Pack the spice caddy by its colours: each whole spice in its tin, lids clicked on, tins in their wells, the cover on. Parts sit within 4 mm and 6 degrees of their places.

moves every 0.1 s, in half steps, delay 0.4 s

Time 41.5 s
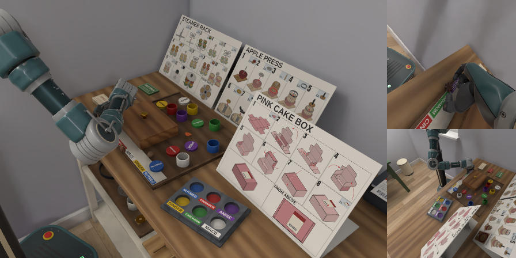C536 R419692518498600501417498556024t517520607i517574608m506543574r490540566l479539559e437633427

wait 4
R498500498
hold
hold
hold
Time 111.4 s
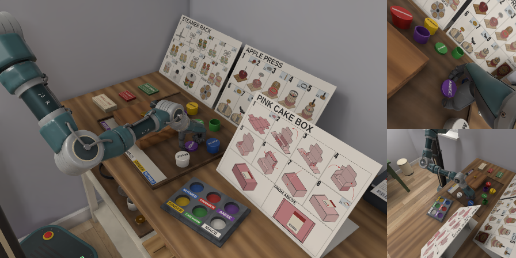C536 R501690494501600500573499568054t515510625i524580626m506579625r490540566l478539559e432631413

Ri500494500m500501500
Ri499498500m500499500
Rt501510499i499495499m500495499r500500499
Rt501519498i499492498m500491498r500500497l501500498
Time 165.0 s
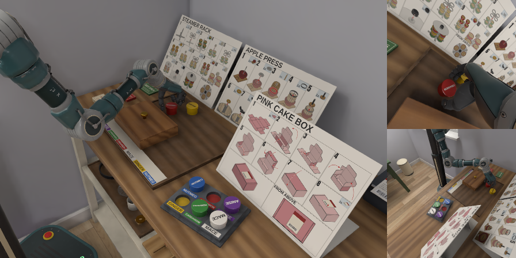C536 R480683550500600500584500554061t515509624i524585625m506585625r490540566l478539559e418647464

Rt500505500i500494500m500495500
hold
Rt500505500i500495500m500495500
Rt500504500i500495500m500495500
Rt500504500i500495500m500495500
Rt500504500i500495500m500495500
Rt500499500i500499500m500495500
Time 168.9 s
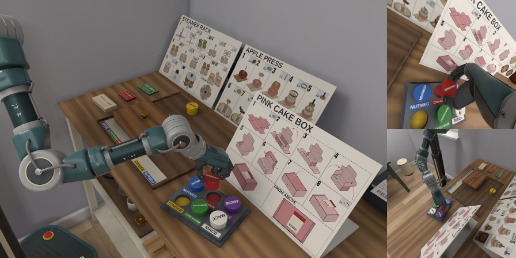C536 R517670431500600501595499531042t515518624i524574625m506575625r490543556l478542551e415633401

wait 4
R500508504
R502520504
R501536506
R504544504
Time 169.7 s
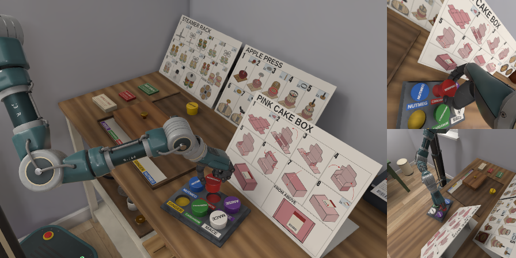C536 R517670430501600500595499531042t515518624i524574625m506575625r490543556l478542551e415633400

R502540504
R500528502
R498514502
hold
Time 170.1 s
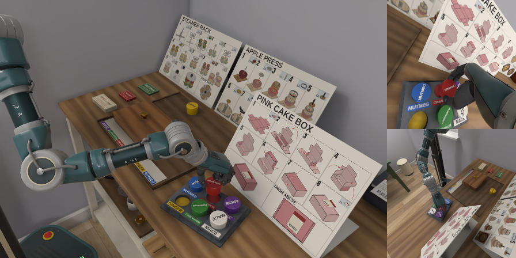C536 R518677431500600500595500531042t515518624i524574625m506575625r490543556l478542551e415634402

hold
hold
R498500498
hold
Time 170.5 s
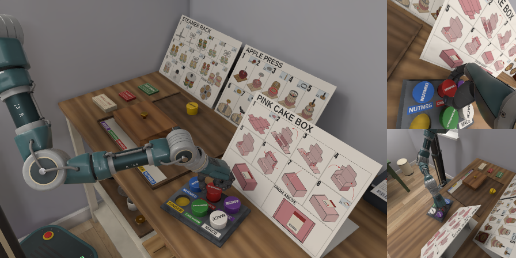C536 R518681431501600500595499531042t515518624i524574625m506575625r490543556l478542551e415635403

R498506498
R498510500
R498518500
R498518502
R498512502
hold
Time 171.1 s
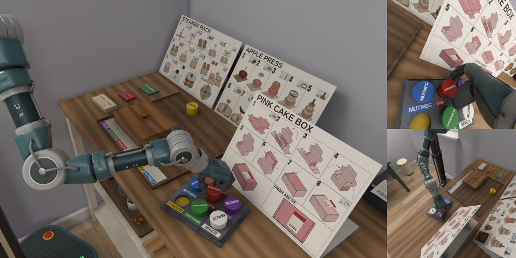C536 R518682431501600500595499531042t515518624i524574625m506575625r490543556l478542551e415635404

hold
R498500500t500516497i499491498m500491497
Rt500506499i500497499m500497499
R498498500t500499500i500501500m500501500
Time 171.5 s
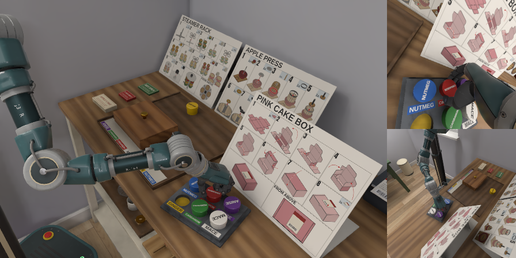C536 R518685431500600500595500531042t515518624i524574625m506575625r490543556l478542551e415636404

Rt500499500i500502500
Rt500499500i500502500m500502500
Rt500498500i500502500m500502500
Rt500495500i500505500m500506500r500499501l500499501
Rt500493500i500507500m500507500r500499502l500500503
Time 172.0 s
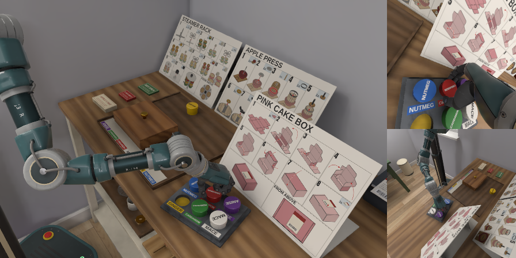C536 R518685431501600500595499531045t515516624i524576625m506576625r490543556l478542551e415636404

Rt500495500r500498506l500499504
Rr500499504l501498506
Ri499502500r500497504
Rr500498504l500500502
Rl500500502
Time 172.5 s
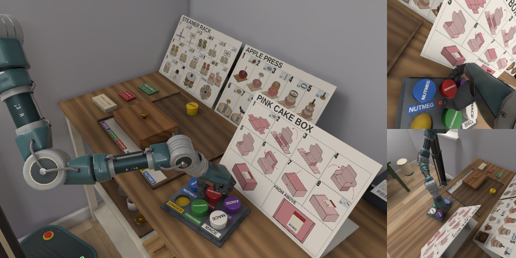C536 R518685430501600500595499531059t515509624i524583625m507584625r490542559l478541554e415636404

hold
R498496502r500501501l501499502
R498482502r500501501
R497466508r500501501
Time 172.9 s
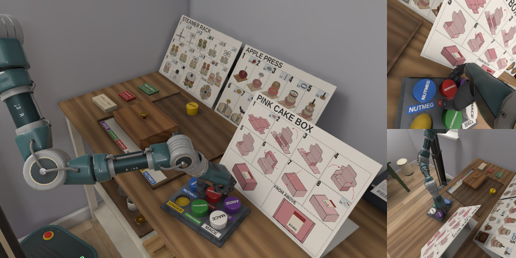C536 R518685430501600500595499531061t515508624i523585625m507584625r490539564l478540558e415636404

R495442530
R490428557500498500500
R486428585500496500500
R484444605500494500500
R483468617
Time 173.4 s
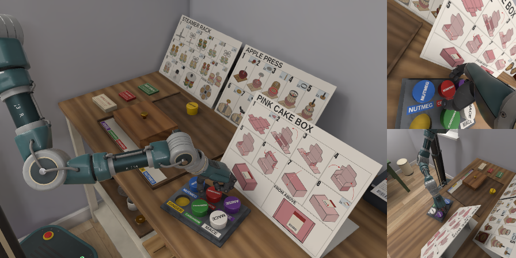C536 R518681431501600500595499531061t515508624i523585625m507584625r490540565l479539560e415635404

R482488623500496500500
R480498625500494500500
R482498625500494500500
R482498623502494500500
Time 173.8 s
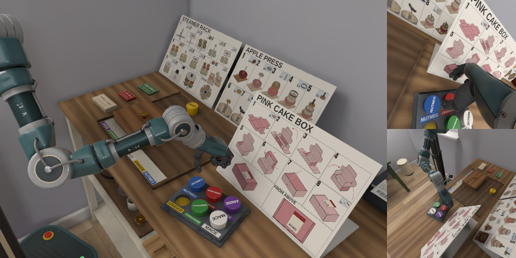C536 R516668449501600500594499534061t515508624i523585625m507584625r490540566l479539560e420636408

R482500623502494500500
R480500623
R480500625500496500500
R480500625500494500500
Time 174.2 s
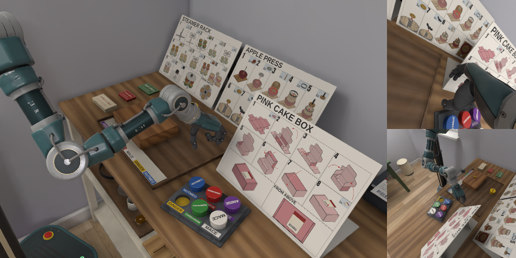C536 R513667474501600500593499537061t515508624i523585625m507584625r490540566l479539560e425639419

R480498623
R480498621502494500500
R480498621502494500500
R480500623500494498500
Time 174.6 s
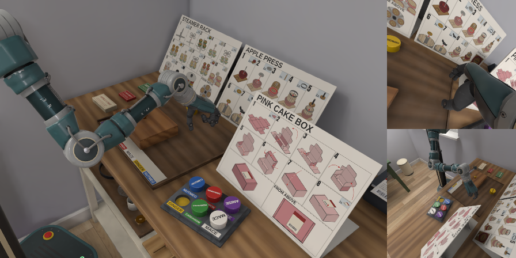C536 R509667499500600500592500540061t515508624i523585625m507584625r490540566l479539560e430640435

R480502623500496498500
R481510617500496498500
R484516605502496500500
R486516579502496500500
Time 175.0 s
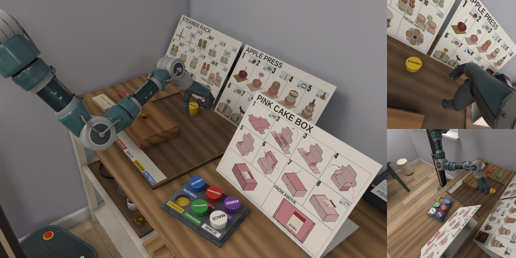C536 R506667524500600500590500543061t515508624i523585625m507584625r490540566l479539560e432640453

R491510549
R494506522
hold
hold
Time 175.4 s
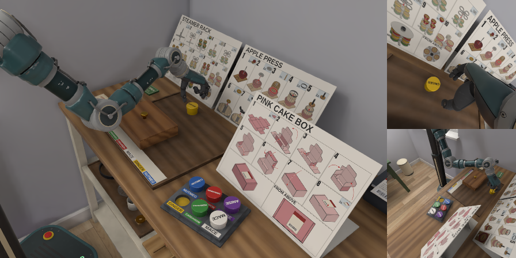C536 R503670547500600500589500546061t515508624i523585625m507584625r490540566l479539560e432637470

hold
hold
hold
R496498498
